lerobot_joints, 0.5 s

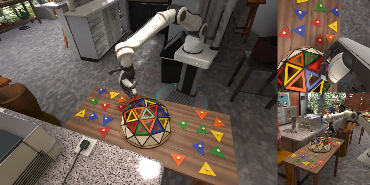R joints 12 56 51 -26 90 67, 786 -101 164, 13 59 -80, -24 -76 -60, 1, tips 25 50 154, 26 80 157, 9 64 91, -14 60 82, -31 59 74. Torso joints 541. Base. Camera 1237 294 789, -56 -44 -70, -58 81 -4
{"j1.pos": 11.7, "j2.pos": 55.7, "j3.pos": 51.3, "j4.pos": -26.2, "j5.pos": 90.1, "j6.pos": 67.3, "grip.pos": 0, "thumb_x.pos": 24.6, "thumb_y.pos": 49.7, "thumb_z.pos": 154.3, "index_x.pos": 26.3, "index_y.pos": 79.7, "index_z.pos": 157.1, "middle_x.pos": 9.2, "middle_y.pos": 63.5, "middle_z.pos": 91.4, "ring_x.pos": -14.4, "ring_y.pos": 60.1, "ring_z.pos": 81.6, "little_x.pos": -31.0, "little_y.pos": 58.7, "little_z.pos": 74.4, "t1.pos": 541.3, "forward.pos": 0.0, "left.pos": 0.0, "turn_left.pos": 0.0}

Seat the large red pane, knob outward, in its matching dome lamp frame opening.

{"j1.pos": 10.4, "j2.pos": 59.2, "j3.pos": 45.9, "j4.pos": -29.9, "j5.pos": 95.0, "j6.pos": 68.0, "grip.pos": 0, "thumb_x.pos": 24.9, "thumb_y.pos": 53.1, "thumb_z.pos": 153.1, "index_x.pos": 26.4, "index_y.pos": 76.8, "index_z.pos": 155.1, "middle_x.pos": 9.2, "middle_y.pos": 63.1, "middle_z.pos": 91.4, "ring_x.pos": -14.7, "ring_y.pos": 60.1, "ring_z.pos": 81.5, "little_x.pos": -30.2, "little_y.pos": 58.2, "little_z.pos": 74.9, "t1.pos": 541.3, "forward.pos": 0.0, "left.pos": 0.0, "turn_left.pos": 0.0}
